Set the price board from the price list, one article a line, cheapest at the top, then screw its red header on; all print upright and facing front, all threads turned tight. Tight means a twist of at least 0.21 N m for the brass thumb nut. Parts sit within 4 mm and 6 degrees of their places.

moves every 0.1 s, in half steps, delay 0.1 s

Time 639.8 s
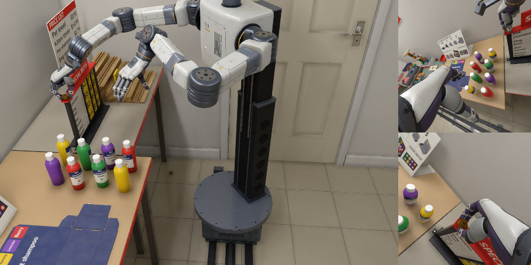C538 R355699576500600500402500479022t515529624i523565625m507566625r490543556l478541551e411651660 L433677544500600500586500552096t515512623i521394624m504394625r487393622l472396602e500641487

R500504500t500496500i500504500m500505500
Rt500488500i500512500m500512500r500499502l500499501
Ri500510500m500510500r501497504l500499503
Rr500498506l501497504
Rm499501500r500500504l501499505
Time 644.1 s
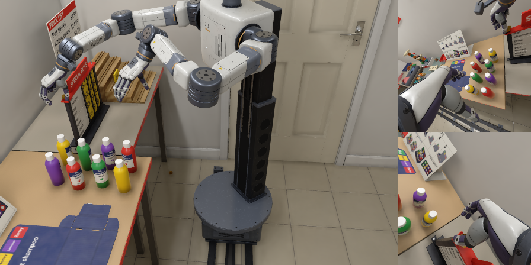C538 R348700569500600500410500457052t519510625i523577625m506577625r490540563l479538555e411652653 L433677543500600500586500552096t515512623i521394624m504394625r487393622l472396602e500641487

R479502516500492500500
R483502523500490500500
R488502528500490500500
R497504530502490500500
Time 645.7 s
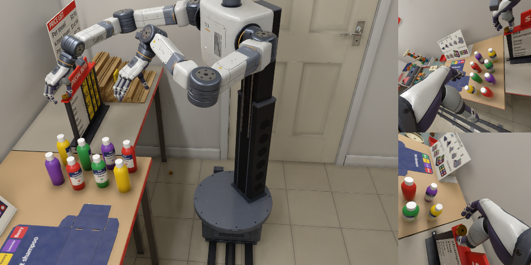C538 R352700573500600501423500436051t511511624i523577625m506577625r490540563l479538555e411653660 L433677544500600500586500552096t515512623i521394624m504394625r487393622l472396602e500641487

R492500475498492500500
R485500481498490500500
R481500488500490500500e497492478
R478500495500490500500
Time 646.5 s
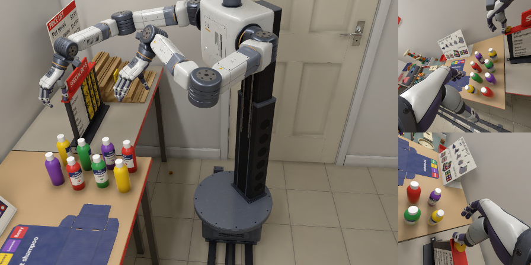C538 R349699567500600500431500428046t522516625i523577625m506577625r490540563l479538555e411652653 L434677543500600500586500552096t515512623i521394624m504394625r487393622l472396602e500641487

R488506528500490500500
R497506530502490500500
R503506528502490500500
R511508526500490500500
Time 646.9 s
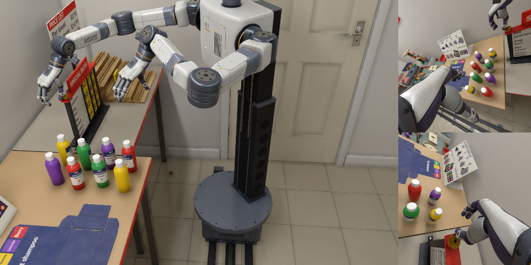C538 R346699569500600500435500424035t519527623i523577625m506577625r490540563l479538555e411652654 L433677543500600500586500552096t515512623i521394624m504394625r487393622l472396602e500641487

R518508522500490500500
R524506515500490500500
R526504506500490500500
R526502496500490500500
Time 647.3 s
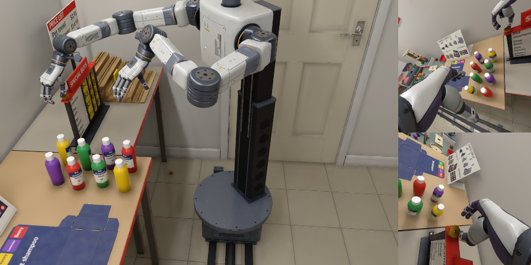C538 R348700574500600500441500420041t511521624i523577625m506577625r490540563l479538555e411653659 L433677544500600500586500552096t515512623i521394624m504394625r487393622l472396602e500641487

R526502489502490500500
R523502484500492500500
R520500481500492498500
R513500478500492498500
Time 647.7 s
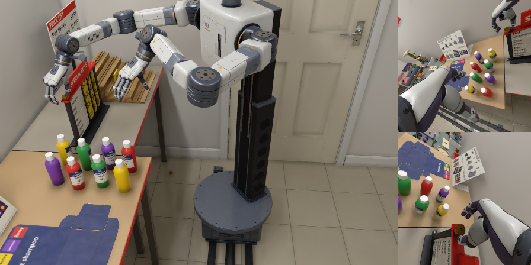C538 R352700573499600500446500416050t510512624i523577625m506577625r490540563l479538555e412654661 L433677544500600500586500552096t515512623i521394624m504394625r487393622l472396602e500641487

R508500475500490500500
R501500473500490500500
R496502474500490500500
R486502479498492500500
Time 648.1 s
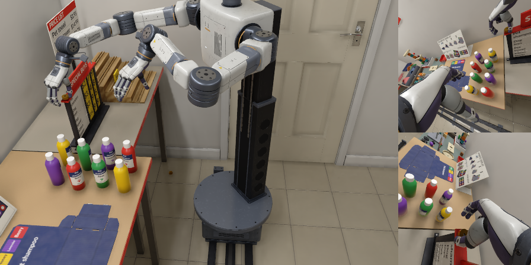C538 R354700569500600501451500413054t515508625i523577625m506577625r490540563l479538555e411654658 L433676544500600500586500552096t515512623i521394624m504394625r487393622l472396602e500641487

R482502486498492500500
R478502495500490500500
R478502501500490500500
R475502508500490502500
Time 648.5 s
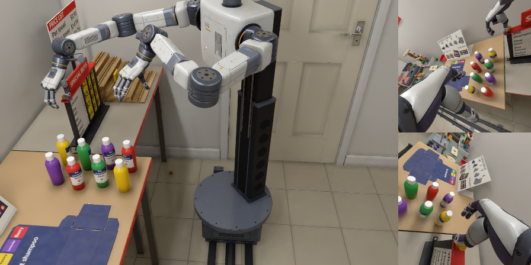C538 R353700565500600500457500410050t522513625i523577625m506577625r490540563l479538555e411654652 L434676543500600500586500552096t515512623i521394624m504394625r487393622l472396602e500641487

R477504514500490502500
R483504521500490500500
R488506526500490500500
R495506530502490500500
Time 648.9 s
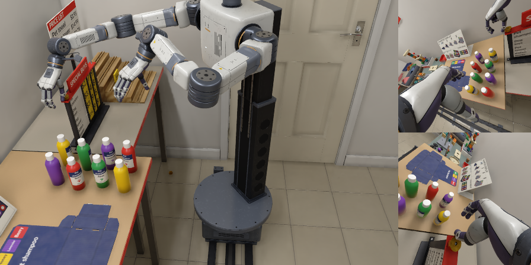C538 R349699566500600500462500407039t520523624i523577625m506577625r490540563l479538555e411654650 L433677543500600500586500552096t515512623i521394624m504394625r487393622l472396602e500641487

R501506531502490500500
R509506529502490500500
R516506523500490500500
R522504515500492500500
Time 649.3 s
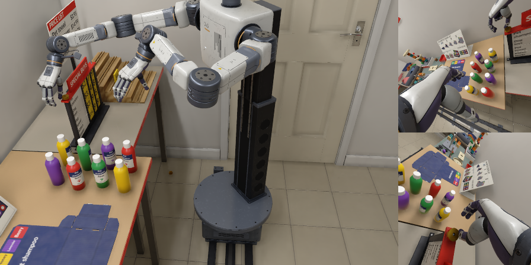C538 R349700570500600500468500405037t512525623i523577625m506577625r490540563l479538555e411655652 L433677543500600500586500552096t515512623i521394624m504394625r487393622l472396602e500641487

R525502508500492498500
R519502501
R510502500
hold
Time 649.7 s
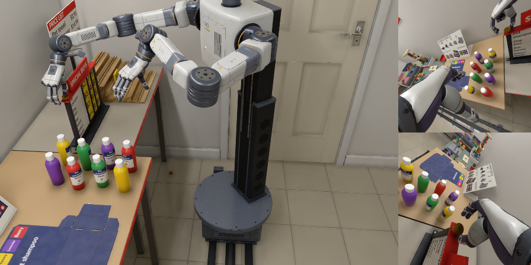C538 R352700573500600500473500404047t510516624i523577625m506577625r490540563l479538555e412656656 L433677544500600500586500552096t515512623i521394624m504394625r487393622l472396602e500641487

R504502499500500500500
hold
hold
R513502495500496500500e499494504
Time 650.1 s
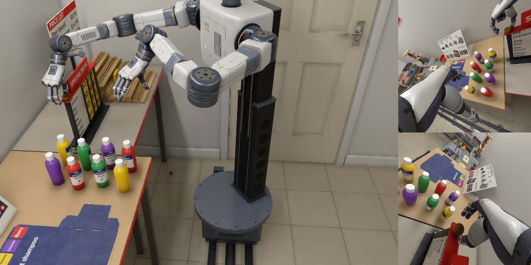C538 R352700573500600500474500404047t511515624i523577625m506577625r490540563l479538555e412656656 L433677544500600500586500552096t515512623i521394624m504394625r487393622l472396602e500641487

R520502491500494500500
R523502486500492498500
R520502483500492498500
R515502478500490500500
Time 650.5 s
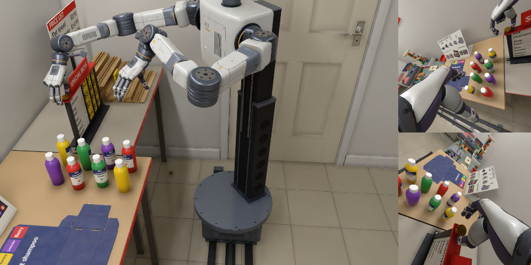C538 R355700572500600500477500403051t510512624i523577625m506577625r490540563l479538555e412655657 L433677544500600500586500552096t515512623i521394624m504394625r487393622l472396602e500640487

R510502475500490500500
R504502474500490500500
R498502476500490500500
R490502478498490500500
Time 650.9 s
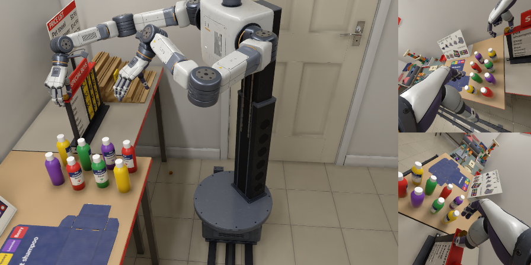C538 R357700569500600501483501401055t516507625i523577625m506577625r490540563l479538555e411655654 L433676544500600500586500552096t515512623i521394624m504394625r487393622l472396602e500641487

R483502482498490500500
R479502489500490500500
R476502496500490500500
R476502502500490500500
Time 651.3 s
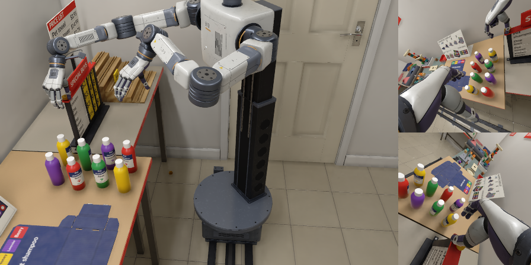C538 R356700565500600500489500401054t525508625i523577625m506577625r490540563l479538555e411655647 L434676544500600500586500552096t515512623i521394624m504394625r487393622l472396602e500640487

R475502506499490502500
R475502515499490502500
R476504520500488502500
R484506529502488500500
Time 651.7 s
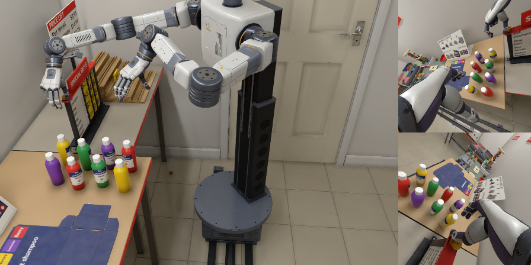C538 R353700565500600500494500400042t529521624i523577625m506577625r490540563l479538555e411655644 L434676543500600500586500552096t515512623i521394624m504394625r487393622l472396602e500640487

R494508533502488500500
R504506532500490500500
R512506530500490500500
R520506524500490500500
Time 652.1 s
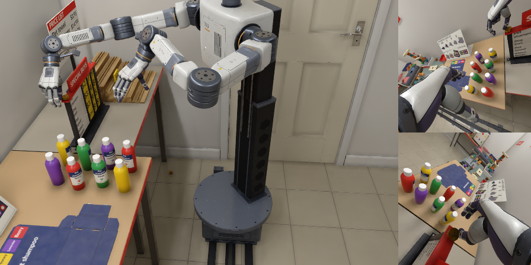C538 R351699569500600500502500400033t512529622i523577625m506577625r490540563l479538555e411654644 L433677543500600500586500552096t515512623i521394624m504394625r487393622l472396602e500641487

R523506519502492500500
R519506512501494498500
R514502507
hold
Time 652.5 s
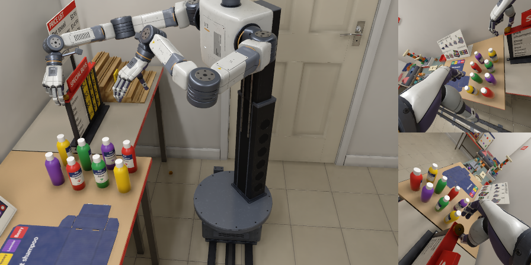C538 R354700572499600500507500400044t505518623i523577625m506577625r490540563l479538555e411655648 L433677544500600500586500552096t515512623i521394624m504394625r487393622l472396602e500641487

hold
hold
R506498517t510501501i500495500m500495500r500500503l500501505
R506496533
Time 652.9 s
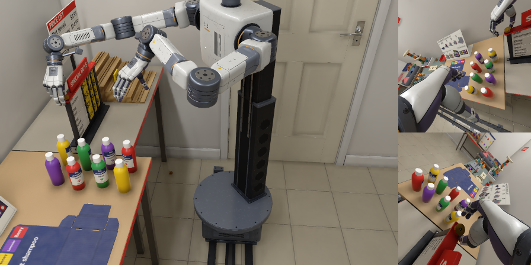C538 R354700572500600500508500400047t505515623i523577625m506577625r490540563l479538555e411655648 L433677544500600500586500552096t515512623i521394624m504394625r487393622l472396602e500641487

R506496532i500495500m500495500
R506496515i500496500m500495500
Ri500496500m500495500
Ri500496500m500495500
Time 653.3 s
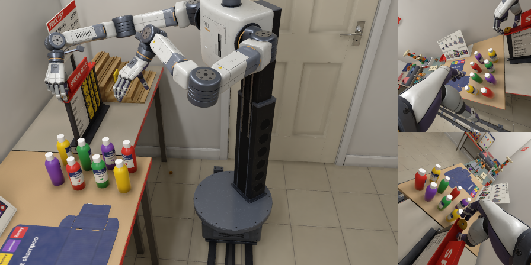C538 R355699576500600500508500400038t513518624i523571625m506571626r490540566l479539560e411656652 L433677544500600500586500552096t515512623i521394624m504394625r487393622l472396602e500640487

Ri500496500m500495500
Ri500496500m500495500
Ri500496500m500495500
Ri500495500m500497500
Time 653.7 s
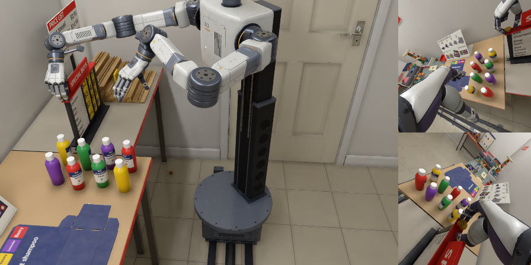C538 R355699576500600501508501400033t514517624i523566625m506565626r490540566l479539560e411655652 L433677544500600500586500552096t515512623i521394624m504394625r487393622l472396602e500641487

Ri500495500m500500499
Rt501507499i500498499m500496498
Rt502520496i499493497m500490496r500500498l500501498
Rt503533490i498486494m499484493r500500497l501500497
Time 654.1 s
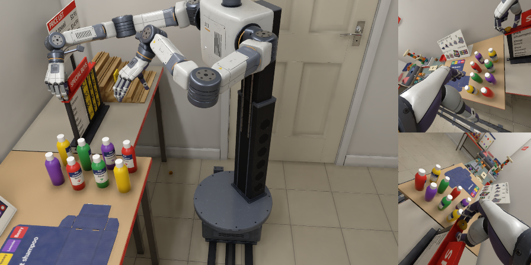C538 R355699576500600500508500400027t515521624i524563625m506563625r490540566l479539560e411656652 L433677543500600500586500552096t515512623i521394624m504394625r487393622l472396602e500641487

Rt504536485i497482492m499480490r500500497l501500497
R499500504t503533486i497482493r500500497l501500497
Rt503534486i497480493m499478490r500500497
Rr500500497l500500498
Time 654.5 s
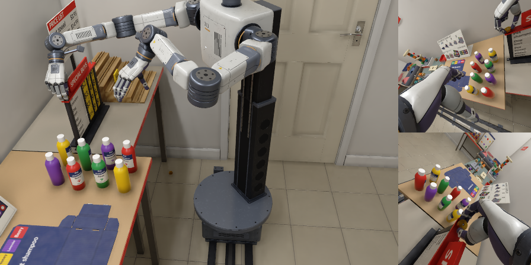C538 R355700576500600500508500400018t517528623i524561624m507562625r490540562l479539556e411656652 L433677543500600500586500552096t515512623i521394624m504394625r487393622l472396602e500641487

Rt502534485r500500497l500500498
Rl500500498
Rt501534485i496481492r500501497l500501498
hold
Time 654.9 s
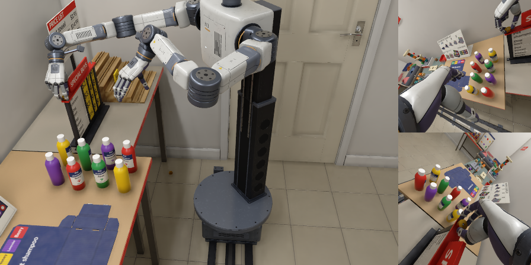C538 R355700576500600500508500400014t518529623i525561625m500557624r491540559l479539553e411656652 L433677544500600500586500552096t515512623i521394624m504394625r487393622l472396602e500640487

Rt500533485i495479490l500501499
R499500502500512502500t499533485r499501499l500501499
R499500502500530502500e501498537
R499500502500546500500
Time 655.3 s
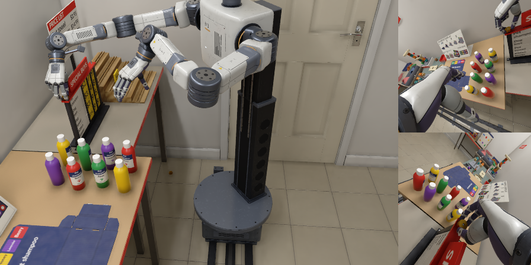C538 R355700576500600500503500400015t517529623i523561625m500557624r490541557l478541551e412656653 L433677543500600500586500552096t515512623i521394624m504394625r487393622l472396602e500641487

R499500502500552500500t500533485i497479491m505482489r500502499l500501499
R497502503500554500500
R497502503500554500500
R500500502500554500500
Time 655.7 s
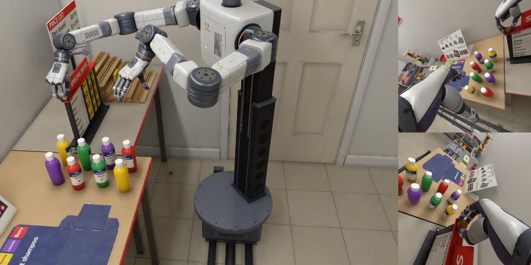C538 R355700576500600500469500405015t512530623i526559625m504560625r490543556l478542551e412655662 L433677544500600500586500552096t515512623i521394624m504394625r487393622l472396602e500641487

R500500502500554500500
R499502502500554500500t508532486i494482492e499486511
R497500503500554500500
R497500505500554500500t512532486
